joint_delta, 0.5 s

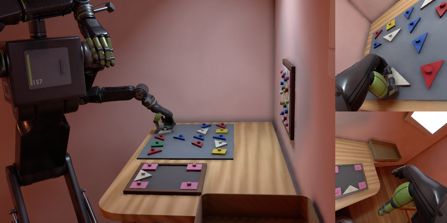R joints 117 6 -82 96 -99 98 -91, 419 76 1198, 0 0 -100, 100 0 0, 96, tips 15 -12 123, 21 106 124, 4 106 125, -13 107 122, -28 104 102. L joints -52 -1 61 127 29 -59 24, 46 538 798, -1 -1 -100, -41 -91 1, 2, tips 18 -33 106, 18 -58 108, 6 -43 72, -10 -40 64, -21 -39 58. Torso joints 440. Base. Camera 1556 -438 1311, -81 54 -23, 56 83 -6

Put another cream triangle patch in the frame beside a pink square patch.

L488542483583524443493498t500497499i500504498m500500495r499499495l500498496 B500500500
